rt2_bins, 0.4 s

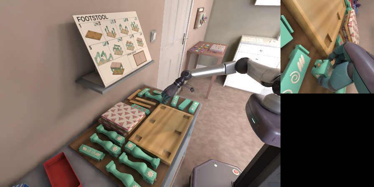R 589 -185 43, 48 -11 -87, 22 97 0, 22, tips 15 20 124, 15 72 125, 6 43 74, -10 40 66, -22 39 60. Base. Camera 467 677 659, 29 -78 -55, -93 -36 1

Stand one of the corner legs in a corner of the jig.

0 128 128 128 128 128 128 240 129 132 128 129 125 128 128 128 123 128 128 124 128 128 123 128 128 128
